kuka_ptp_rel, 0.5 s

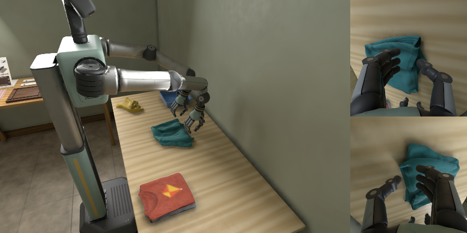R joints 81 -2 -121 34 -76 28 -51, 590 -100 87, -25 0 -97, -97 0 25, 32, tips 0 -26 145, 23 24 146, 0 24 146, -23 24 146. L joints 83 1 -120 45 -75 28 -45, 563 93 94, -30 0 -95, 95 0 -30, 36, tips 0 27 145, 23 -26 146, 0 -26 147, -23 -26 146. Torso joints 852. Base. Camera 131 -1022 897, 28 77 -57, 94 -34 0

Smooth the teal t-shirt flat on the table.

R: PTP_REL {A1 -0.03, A2 0.33, A3 0.51, A4 0.34, A5 -0.17, A6 -0.54, A7 -0.07}
R: GRIP(31.7)
L: PTP_REL {A1 -0.06, A2 -0.05, A3 -0.11, A4 -0.13, A5 0.08, A6 0.07, A7 -0.04}
L: GRIP(35.5)
SET_torso({t1 -34.0})
